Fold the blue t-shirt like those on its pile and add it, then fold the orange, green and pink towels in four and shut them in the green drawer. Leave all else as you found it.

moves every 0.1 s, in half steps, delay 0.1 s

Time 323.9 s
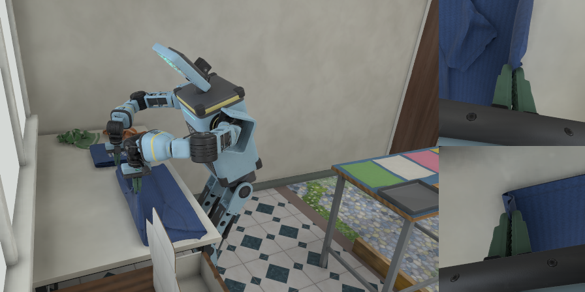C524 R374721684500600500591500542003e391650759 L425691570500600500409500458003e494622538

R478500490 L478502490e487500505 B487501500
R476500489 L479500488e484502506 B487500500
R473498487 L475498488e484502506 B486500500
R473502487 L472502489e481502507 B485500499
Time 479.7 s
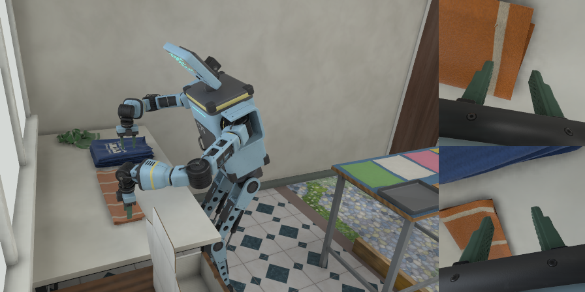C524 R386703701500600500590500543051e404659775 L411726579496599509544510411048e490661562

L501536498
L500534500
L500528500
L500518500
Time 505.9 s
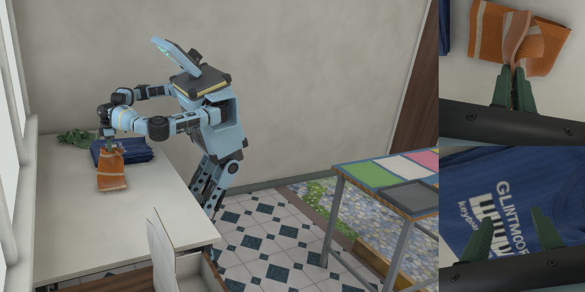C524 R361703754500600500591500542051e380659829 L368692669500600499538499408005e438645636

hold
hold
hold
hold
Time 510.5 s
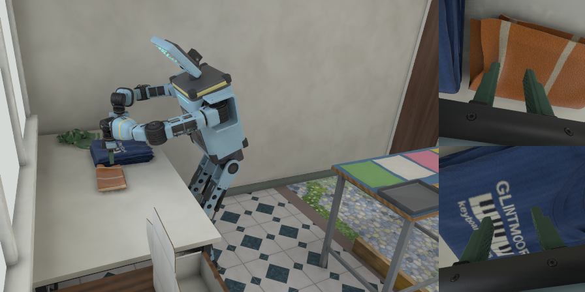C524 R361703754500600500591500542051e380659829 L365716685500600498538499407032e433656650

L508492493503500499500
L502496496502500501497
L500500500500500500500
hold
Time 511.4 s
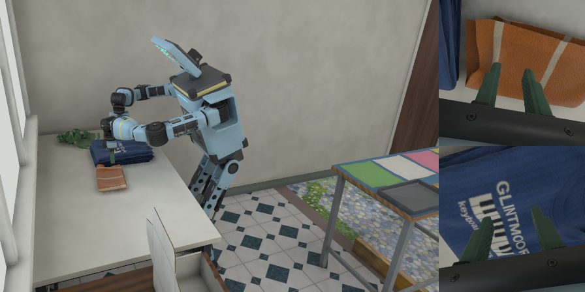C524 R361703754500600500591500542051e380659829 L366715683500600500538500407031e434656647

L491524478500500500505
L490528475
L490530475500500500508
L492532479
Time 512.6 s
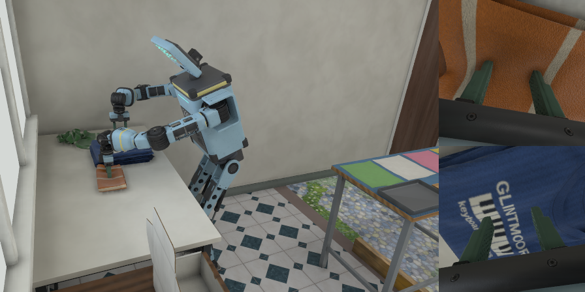C524 R361703754500600500591500542051e380659829 L363731675500600500538500407050e435663650

L503506495
L504506491
L508506484
L511506477
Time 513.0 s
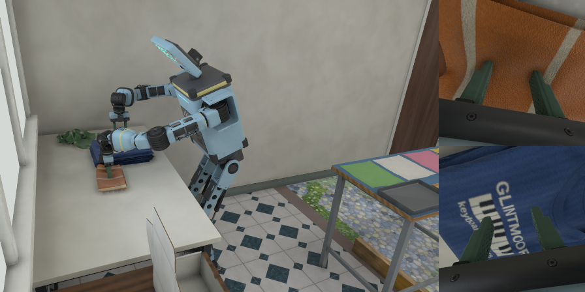C524 R361703754500600500591500542051e380659829 L363731674500600500538500407050e435663650

L513506473
L514506476
L514506476e510496478
L512506475
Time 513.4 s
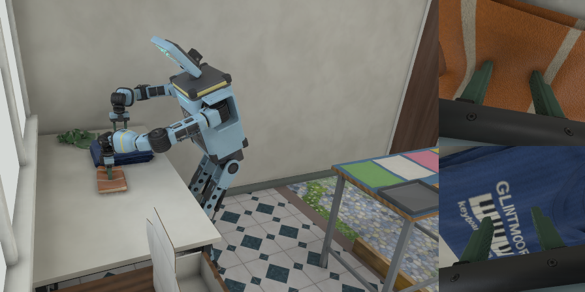C524 R361703754500600500591500542051e380659829 L365731670500600500538500407050e437664645

L512506475
L512506475
L510506478
L508506484
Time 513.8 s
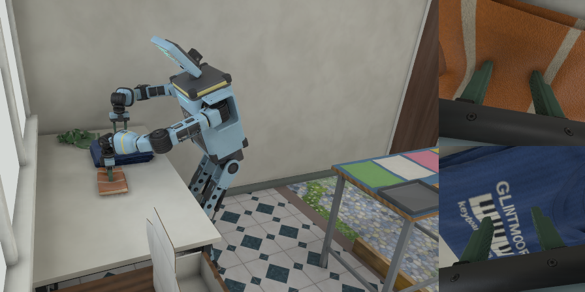C524 R361703754500600500591500542051e380659829 L367731665500600500538500407050e440663641

L506506492
hold
hold
L504496497
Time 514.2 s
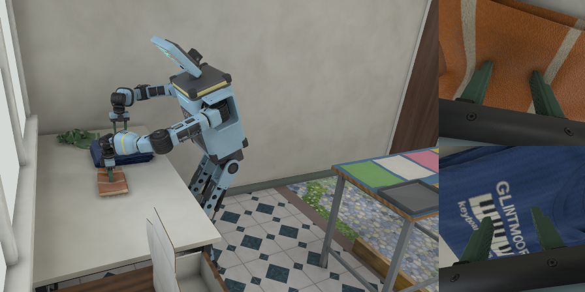C524 R361703754500600500591500542051e380659829 L368731664500600500538500407050e440663640

L503484499
L502470505
L502460514498500499497
L501466527495500497500
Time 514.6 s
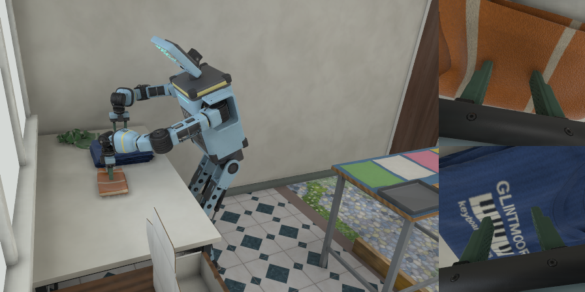C524 R361703754500600500591500542051e380659829 L368727665500600500538500407050e441662639

L498482537489500495500
L493498543486500493500
L490504544484498492500
L488508543483498494500
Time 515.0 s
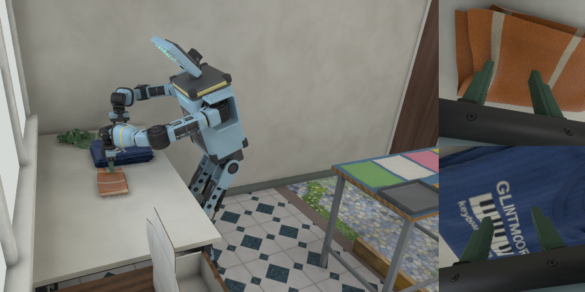C524 R361703754500600500591500542051e380659829 L367723673504600491538491408047e436659644

L488510545485500495500
L488512545487500494500
L487514542489498495500
L490512535491498496500
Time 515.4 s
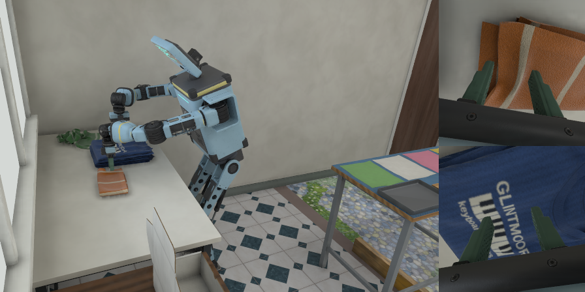C524 R361703754500600500591500542051e380659829 L364725682508598481538479410047e430659659

L492510525493500497500
L497504512
hold
hold
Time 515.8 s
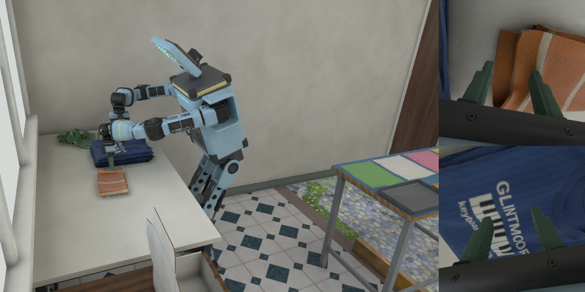C524 R361703754500600500591500542051e380659829 L363727687510597477538475411047e428659671

hold
L500514500
L500526500499500502500
L500532500
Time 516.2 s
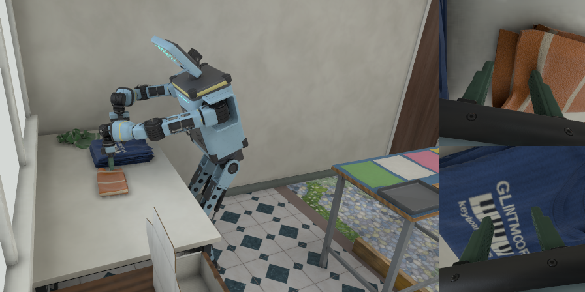C524 R361703754500600500591500542051e380659829 L363729687510597477538475411047e428660671

L500528500
L500518500
hold
hold
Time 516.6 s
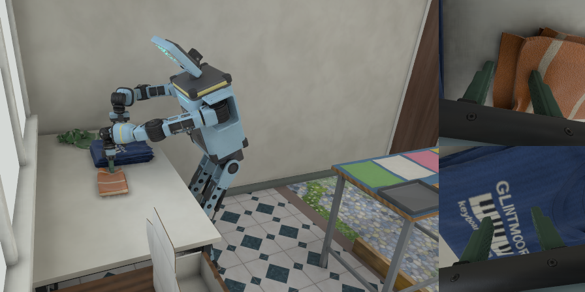C524 R361703754500600500591500542051e380658829 L363732687509597477538475411046e429662673

hold
L501510498498500499497
L502510496496500498490
L503508493
L504506491496500498494
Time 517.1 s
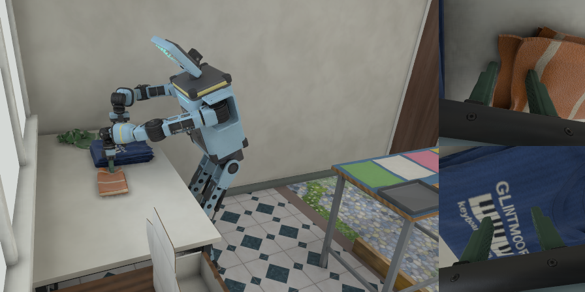C524 R361703754500600500591500542051e380659829 L363732687510597476538474411037e428662674

L505506489
L504504491498500499494
L504504491
L503504493500500500493
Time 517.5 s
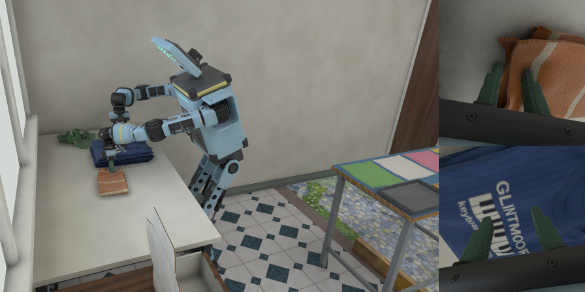C524 R361703754500600500591500542051e380659829 L364732685510596474538472412026e428662673

L504502491e501496485
L503502493503500499494e500494487
L503504493
L502504496500500500500
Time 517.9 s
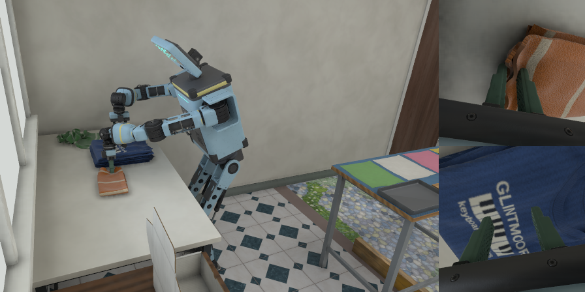C524 R361703754500600500591500542051e380659829 L364732684510596474538472412014e429661670

hold
hold
L501504498500500500495
hold
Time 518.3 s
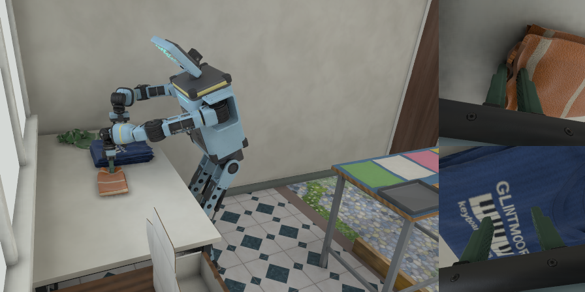C524 R361703754500600500591500542051e380659829 L364732684510596474538472412014e429661670

hold
L501506498501500498495
hold
hold
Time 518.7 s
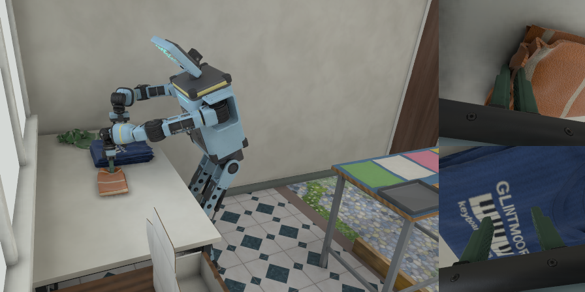C524 R361703754500600500591500542051e380659829 L364732684511596474538472412006e429661670

hold
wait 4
L502498496504500502500
L503490495505500503500
L504478491507500503500
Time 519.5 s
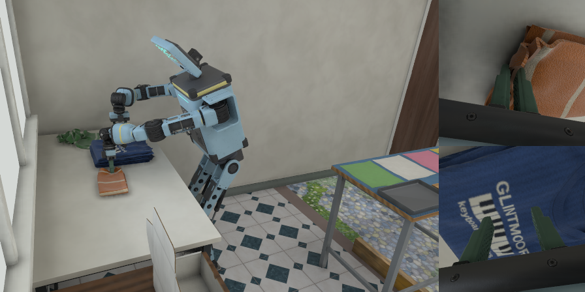C524 R361703754500600500591500542051e380659829 L364732684510596475538473411006e429661669

L507468490509500504500
L507466490511498505500
L504466491512498503500
L504466491512500503500
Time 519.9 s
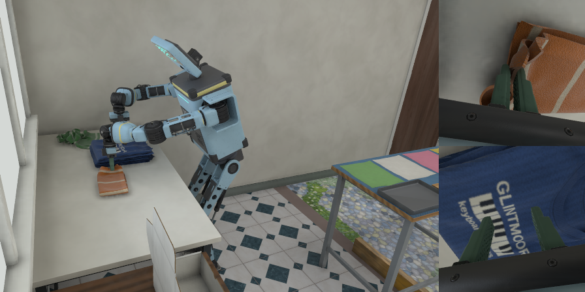C524 R361703754500600500591500542051e380659829 L366726682507598481539480410006e430659659

L504466491511500505500
L503474493509500504500
L503482495507500503500
L501490498
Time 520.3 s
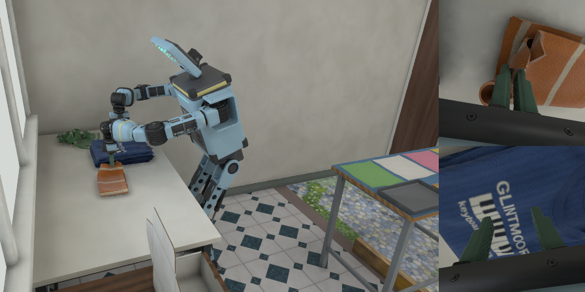C524 R361703754500600500591500542051e380659829 L366719680504599489539488409006e433657651

hold
hold
hold
L503488495502500501500
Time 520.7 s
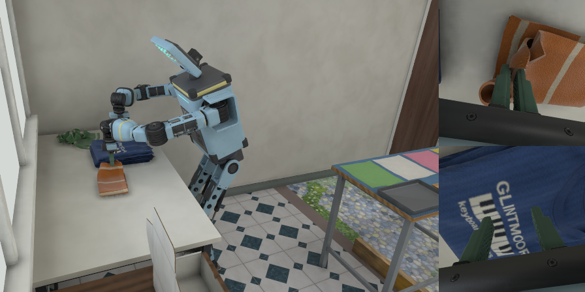C524 R361703754500600500591500542051e380659829 L367718680504599490539490409006e433657649

L507470486504500500500
L510452474506500501500e512474461
L514444467505502503500
L516440461507502503500
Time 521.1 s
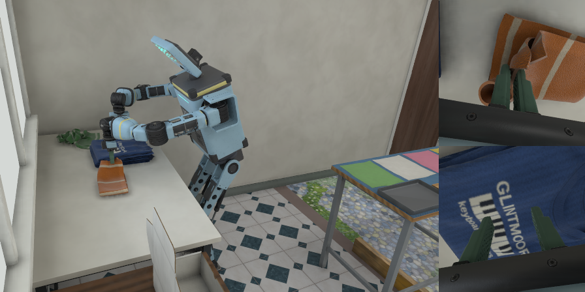C524 R361703754500600500591500542051e380659829 L368712677503600493539492408006e435654645

L521442457508500502500
L521448450508500502500
L522452449507502503500
L524460445
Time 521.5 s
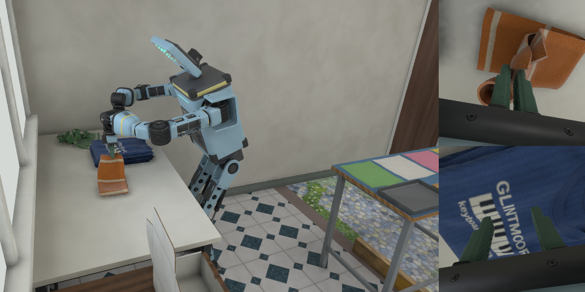C524 R361703754500600500591500542051e380659829 L372700668501600498538497408006e441649634

L526464440503500499500
L528470436e535480459
L526472435
L527478433
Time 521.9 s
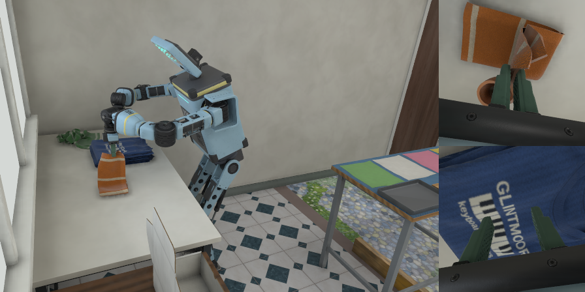C524 R361703754500600500591500542051e380659829 L377692655501600500538500407006e448646624

L527482433
L528484431
L530488432
L531498430
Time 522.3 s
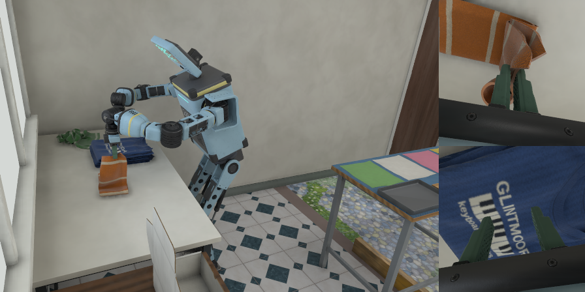C524 R361703754500600500591500542051e380659829 L383687640501600500538500407006e456644616

L529506430
L528512431e541498473
L527518433e540498477
L528526436
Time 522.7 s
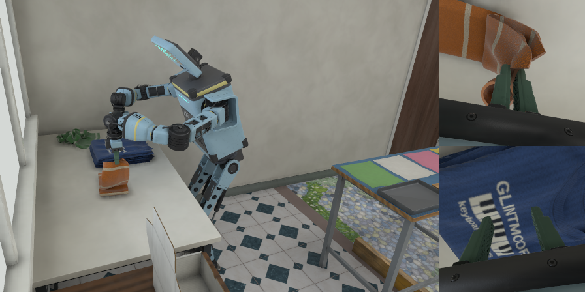C524 R361703754500600500591500542051e380659829 L390688625500600501538500408006e465644610

L526528440
L520530452
L514522465
L507512481
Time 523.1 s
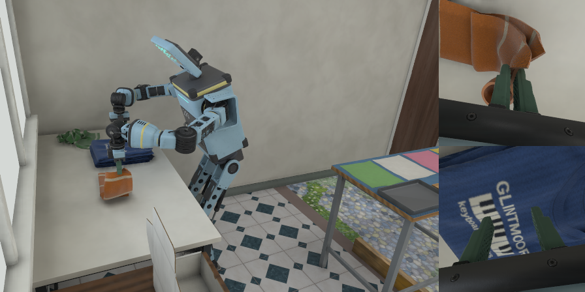C524 R361703754500600500591500542051e380659829 L395694613501600501538500408006e472645607

hold
L499500502
hold
hold
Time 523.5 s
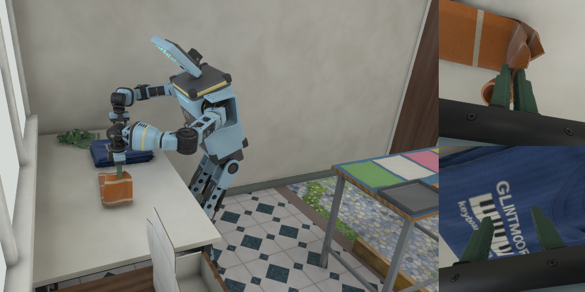C524 R361703754500600500591500542051e380659829 L396695610501600501538500408006e473646606

hold
hold
L494500513
L490500526499500502500
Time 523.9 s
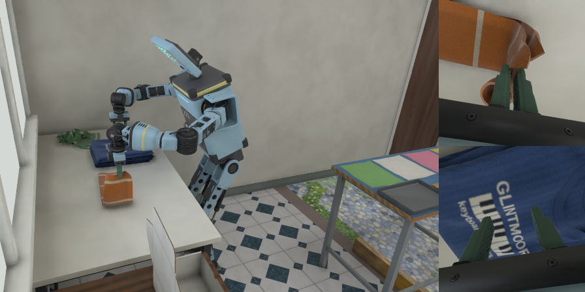C524 R361703754500600500591500542051e380659829 L396696610501600501538500408006e473646606

L485500541
L481500549
L478502556
L478502556
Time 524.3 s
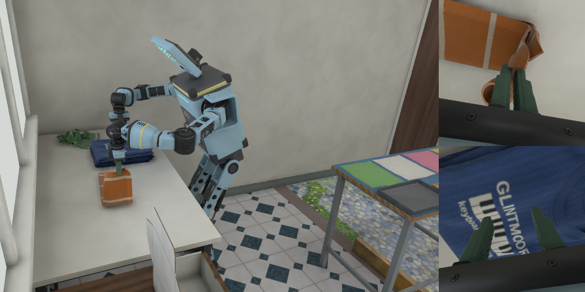C524 R361703754500600500591500542051e380659829 L393696618500600500538500407006e470647608

L478502556e471498515
L478500556
L478502556
L478502556
